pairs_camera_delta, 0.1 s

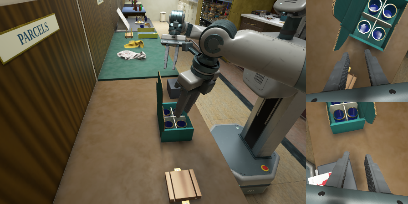R 90 -189 860, -14 98 10, -96 -16 23, 35. L 101 31 544, -18 68 71, 79 -33 52, 35. Base. Camera 1338, 0 -80 -60

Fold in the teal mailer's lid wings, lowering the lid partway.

R: position x=-6 y=+2 z=-7 rotation rx=+0.7 ry=-1.8 rz=-1.0 | L: position x=-14 y=-4 z=-18 rotation rx=-2.0 ry=+10.5 rz=+6.0 | base forward=+0 left=+0 turn_left=+0.0
